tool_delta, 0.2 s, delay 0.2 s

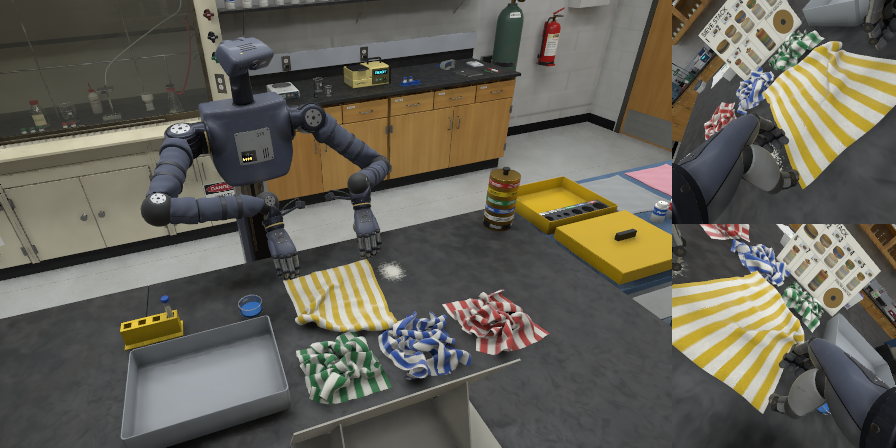R -187 831 1085, 0 100 0, 44 0 -90, 42, tips 15 18 124, 21 75 125, 4 75 125, -12 76 121, -28 77 110. L 43 831 1174, 0 100 -1, -16 1 99, 42, tips 15 -18 124, 21 -75 125, 4 -75 125, -13 -76 121, -28 -78 109. Base. Camera 899, -3 52 85, 100 5 0

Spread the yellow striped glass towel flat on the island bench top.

R500500503500500500501t500500500i500500500m500501500r500500500l500500500 L499499503500500500499t500500500i500500500m500500500r500501500l500500500 B500500500
